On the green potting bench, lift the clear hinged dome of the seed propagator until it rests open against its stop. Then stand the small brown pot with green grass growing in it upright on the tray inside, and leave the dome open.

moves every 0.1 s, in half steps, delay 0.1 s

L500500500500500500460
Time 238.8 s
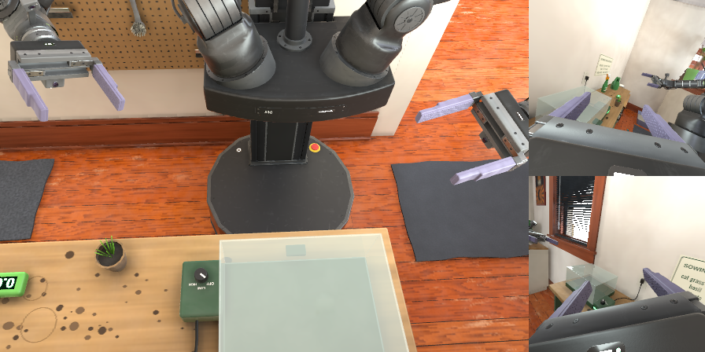C558 R432619353561507421430457443110e427582476 L573626344405507469469489594110e641583440

L497496494500498500460
L491488487500496500460
L479476472502492498500
L470462455504486496500
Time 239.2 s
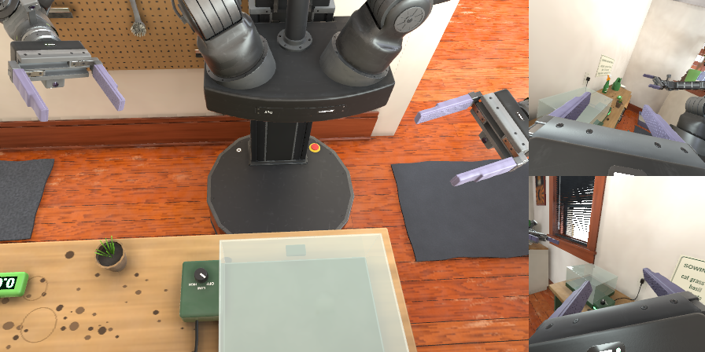C558 R432619353561507421430457442110e427582476 L571624340406508466465488593103e640581439

L458452442506480495460
L452446432508476495466
L443446429510474495500
L437450430510472495500
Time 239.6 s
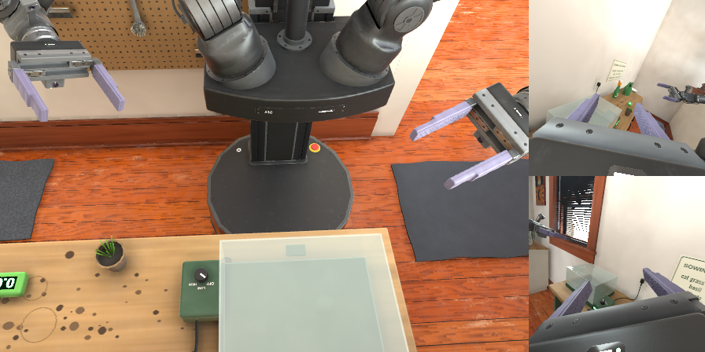C558 R432619353561507421430457443110e427582476 L561612326413514452451485586067e633572436

L430456436512472495500
L423468445516472495500
L416484456520470494500
L413502468522470494500
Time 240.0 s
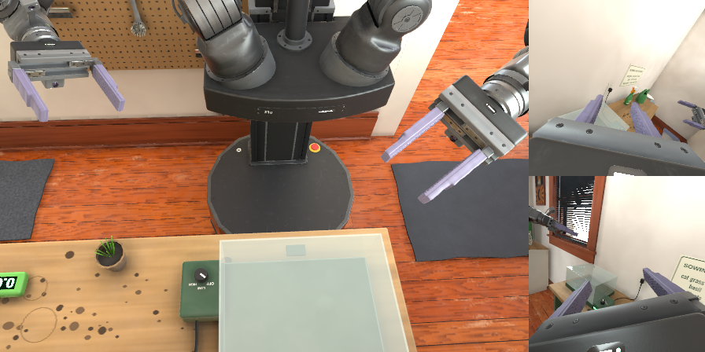C558 R432619353561507421430457443110e427582476 L541606313427526436431477569060e623562431

L418518484523472492500
L425534497523472490500
L434546508523472488500
L444560519525474486500e482498455
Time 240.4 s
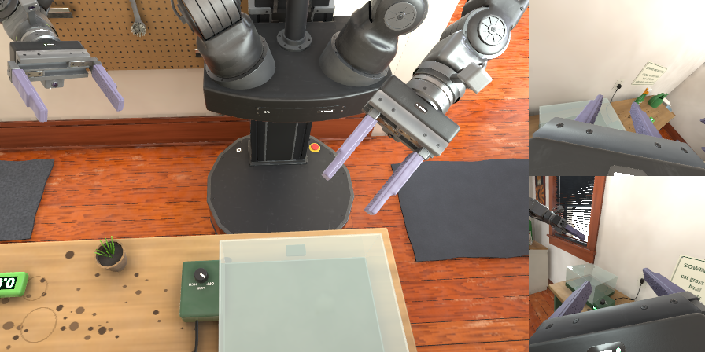C558 R432619353561507421430457443110e427582476 L527612312442540430419473552060e616559423

L454566528525476486500e464488459
L463570536523476484500e468494455
L472576543523476484500e475504444
L479580550522476482500e476512436
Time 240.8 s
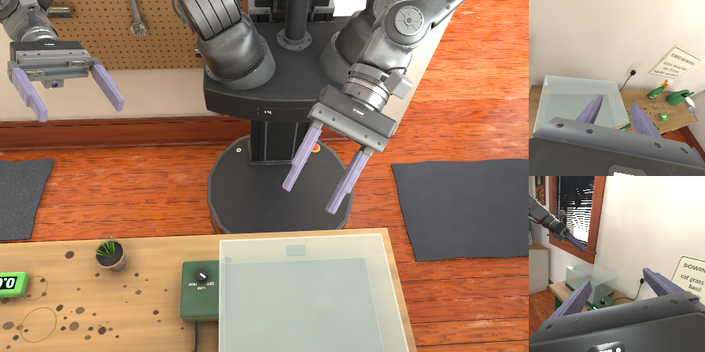C558 R432619353561507421430457443110e427582476 L518628319460559429408475531060e610558413

L489580555522476480500e472514434
L495578559522478480500e466514435
L504576564520478478500e460514437
L512578567520478478500
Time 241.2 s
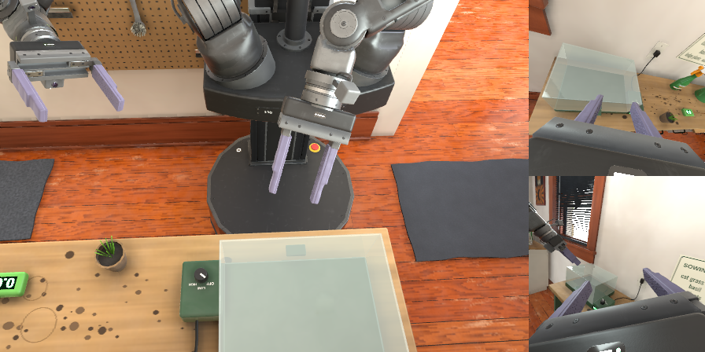C558 R432619353561507421430457443110e427582476 L517648334485576436401488509060e603561398

L516582559520478480500
L518588543520480482500
L515586515517486486500
L511576487509492493500
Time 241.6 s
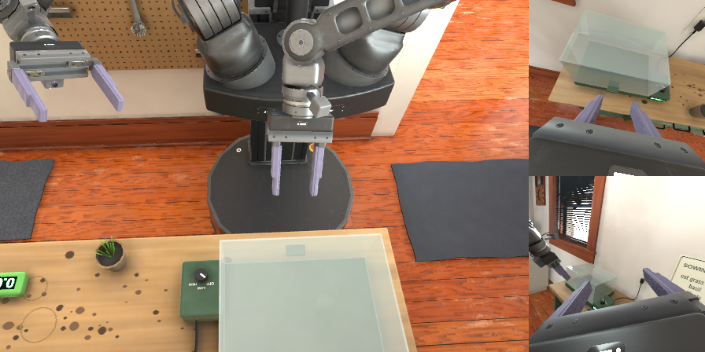C558 R432619353561507421430457443110e427582476 L519664340501584445400499496060e593568385

L508556475504496498500e488540459
L506536479
L505516487502500500500
L502504496
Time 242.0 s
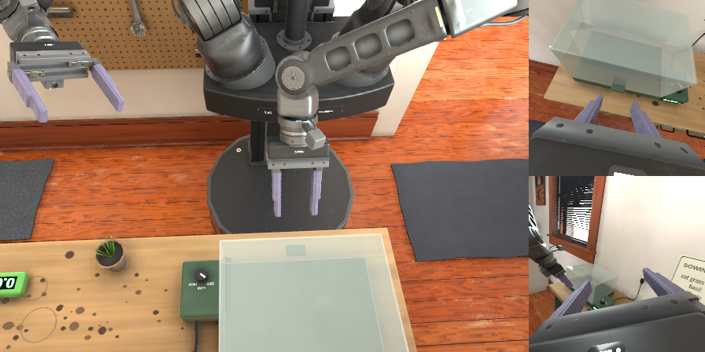C558 R432619353561507421430457442110e427582476 L521674336504585447400500494060e591574379

hold
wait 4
L504496502
hold
hold
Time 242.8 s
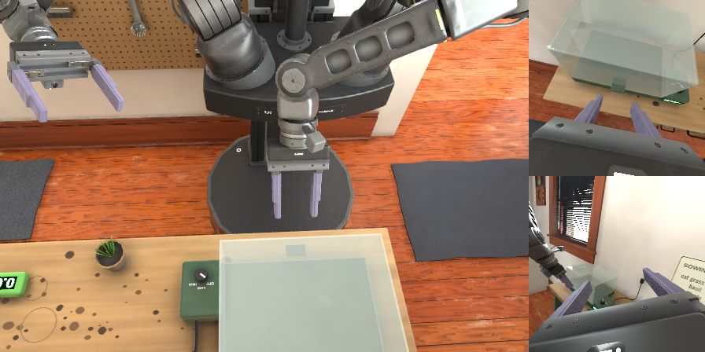C558 R432619353561507421430457442110e427582476 L521673336504585447400500494060e592574379

L500502500
L501510492
L502522482
L503540470498498500500
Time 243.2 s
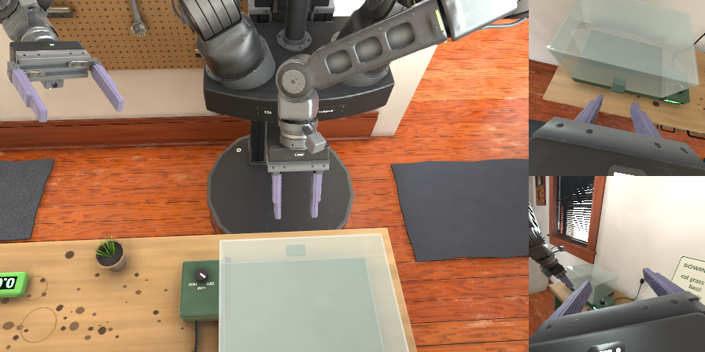C558 R432619353561507421430457442110e427582476 L521675334504585447400500494060e591576377

L502552462
L504552461
L505546465500500502476
L502532476
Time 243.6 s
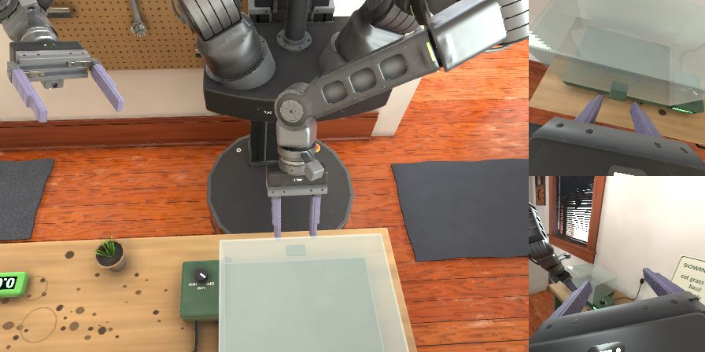C558 R432619353561507421430458442110e427582476 L521686326504585447400500493060e589583371

L503520486
L503508494
hold
hold
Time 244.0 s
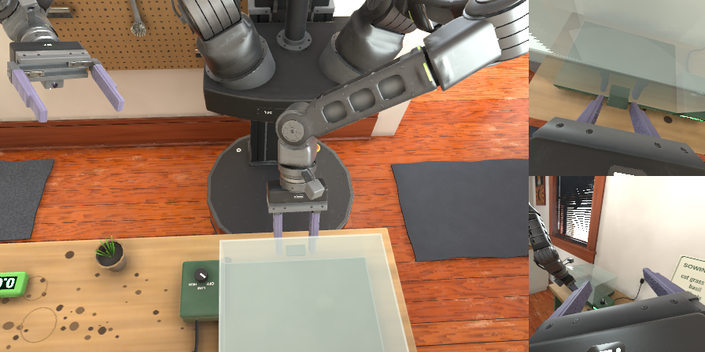C558 R432619353561507421430458442110e427582476 L521690323504585447400500493048e589585370

hold
hold
hold
L502490502500500500495
L502478500
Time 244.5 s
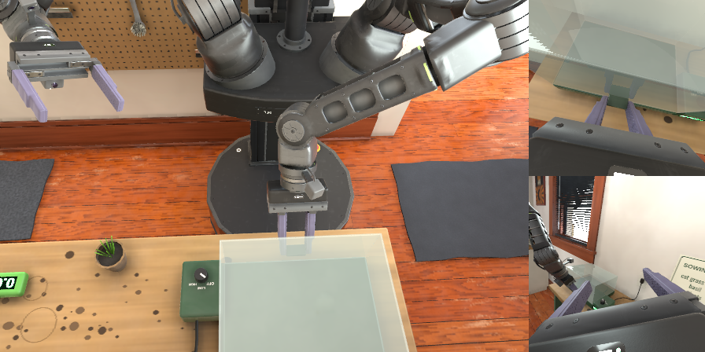C558 R432619353561507421430458442110e427582476 L521689323504585447400500493040e589585370

L502460496500500500500
L501442490e514476517
L502430482500498502500
L502426476502498500500
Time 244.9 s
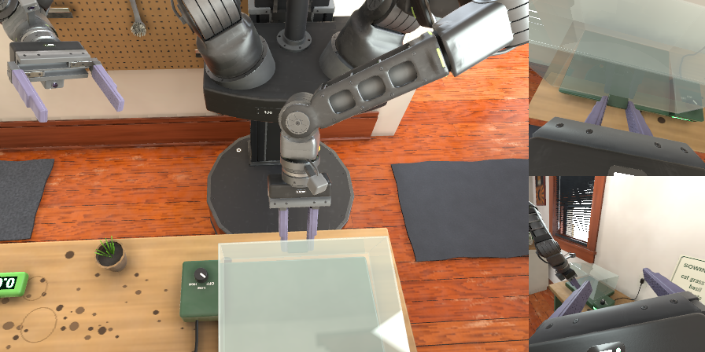C558 R432619353561507421430457442110e427582476 L521679321503586450400500494040e592580374

L503426470500498500506
L505430465498498500505
L504432459500500500500
L504436455
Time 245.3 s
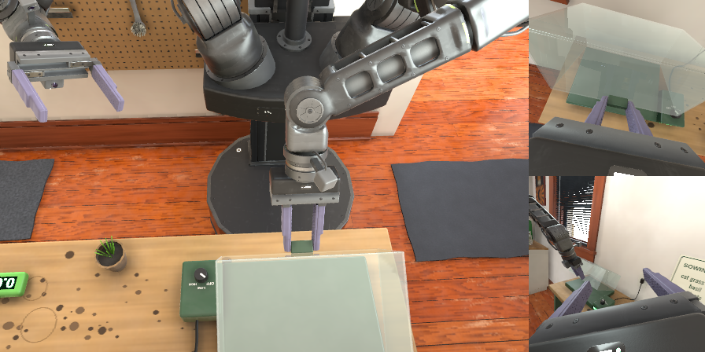C558 R432619353561507421430457442110e427582476 L522664314503588452400500494040e593576378

L504448459500498500500
L505460465
L504472474
L504480482498498500500
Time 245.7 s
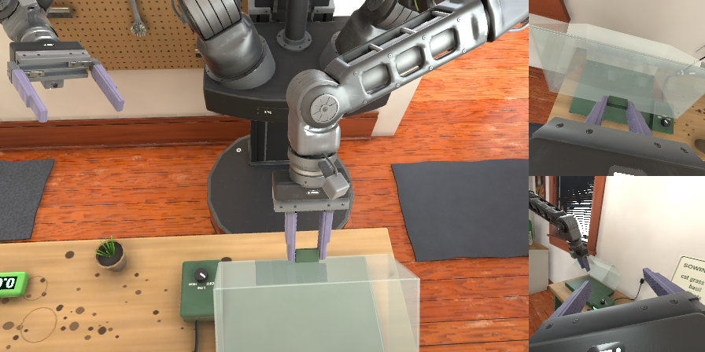C558 R432619353561507421430457442110e427582476 L522655307503588453400500494040e593575378

L503486486
L503488488498498500520
hold
hold
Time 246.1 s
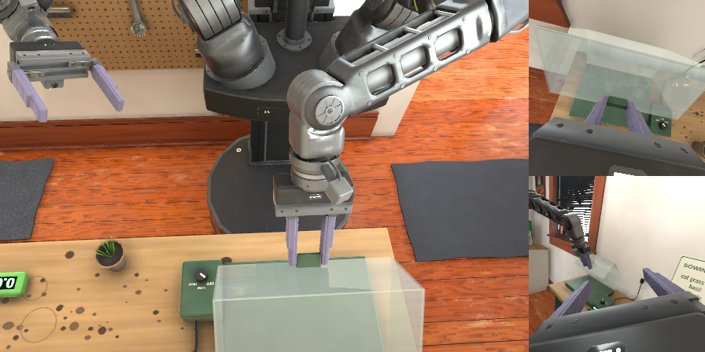C558 R432619353561507421430457442110e427582476 L522653304503589454400500493040e592576377

hold
hold
L502498502
hold
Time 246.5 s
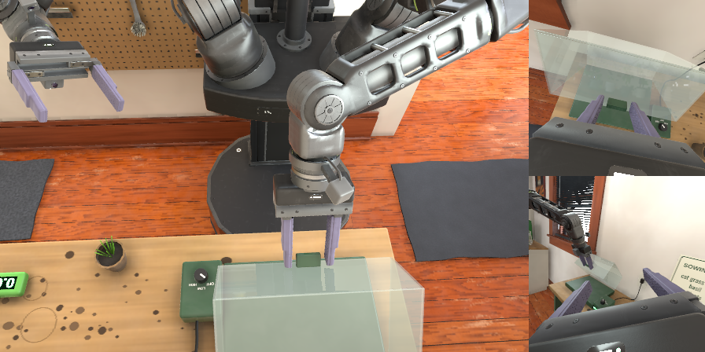C558 R432619353561507421430457442110e427582476 L523652304503588453400500493060e592575377

hold
L502500502
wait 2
R504506498504500502468 L501490508e506502501
R503520492510500503500 L502480518
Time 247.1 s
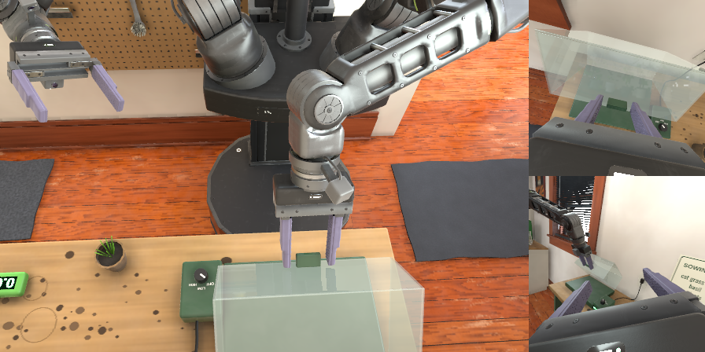C558 R432620353561508421430458442110e427581475 L522652305503588453400500493060e593576377

R503538484518500504500 L507466533500502500500
R502554478527504506500 L515458549498504500500
R502564474533508507500 L532464559496508500500
R501566472535512509500 L554476563496514500500
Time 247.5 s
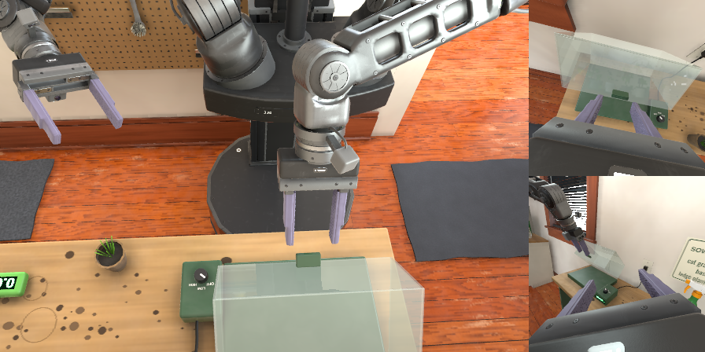C558 R432631348558525423430467436083e427574467 L526644314502587451400500496060e598569386

R499564472535516509500 L566486564496516500500
R500560476531518507500 L570494562494518501500
R498548482525516506500 L557500551496514500500e531462598
R499532486518514504500 L544500538498510498500
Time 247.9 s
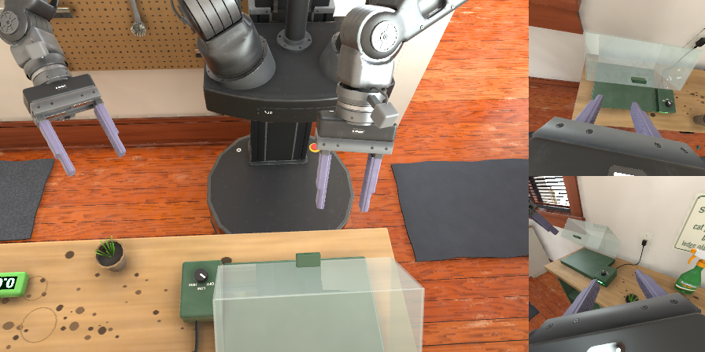C558 R432644342548545425424478439078e429566457 L539643327495585448400499508060e608559408

R499528488514514503500 L535498531498510500500e486462590
R499526490512514503500 L535500533498510500500e438446616
R497526490514514503500 L531508533500508498500e387442623
R497528490514516503500 L528504525498506500500e391462601
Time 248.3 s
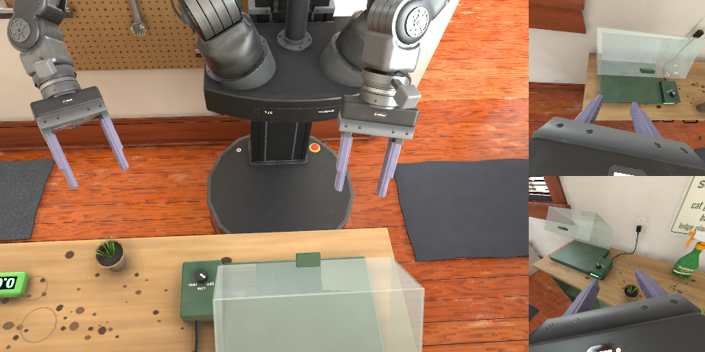C558 R431650339539554426419483444078e431562452 L546644334493585447401501515060e595548432

R497528486514516501500 L528490518496506502500e441486576
R499532486516518501500 L528492518498506502500e483500550
R500540482520524502500 L522498516498506500500e501502532
R498544482522530502500 L515500513
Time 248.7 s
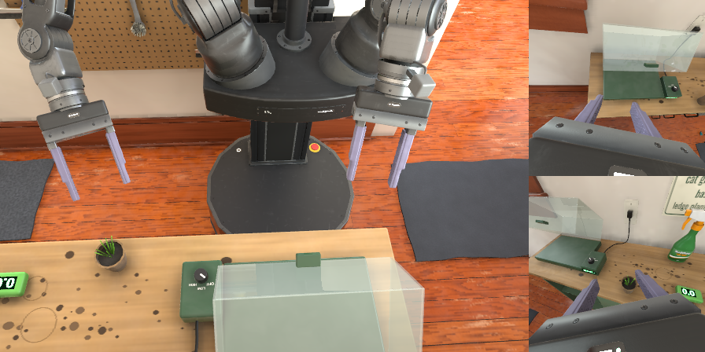C558 R431658336528564428411488455078e433559445 L551643338489583445402500519060e587547444

R496542482522530500500
R496540482522532500500
R497540484522532500500
R499540486520532498500
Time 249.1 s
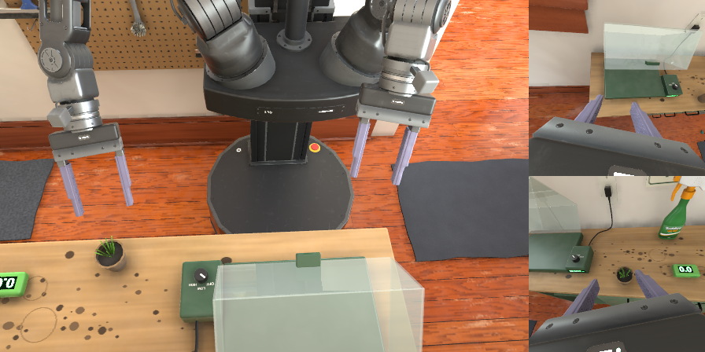C558 R430667332512576436403495476078e438554432 L552643338489583445402500520060e587547445

R497538486518532496500
R497532486516532497500
R497530488516530499500
R499524492514526497500
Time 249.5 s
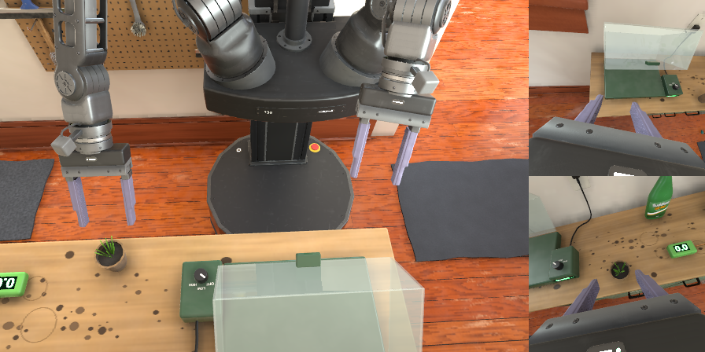C558 R429675329499583445400499499078e450551413 L552643338489583445402500520060e587547445

R499516494508518497500
R500508498504510500500
hold
hold
